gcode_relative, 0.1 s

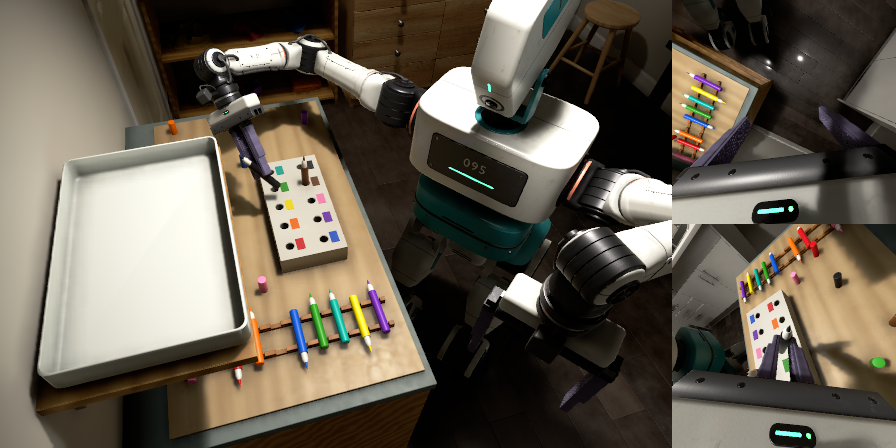R 333 -424 147, 20 65 -73, 37 -74 -56, 17. L 492 245 281, 0 0 -100, 0 100 0, 128. Base. Camera 865 202 929, -51 -39 -77, -61 79 0

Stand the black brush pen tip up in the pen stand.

T1 G91 G1 X-7.4 Y-1.3 Z-0.5 A-1.0 B-2.4 C3.3 S0.0
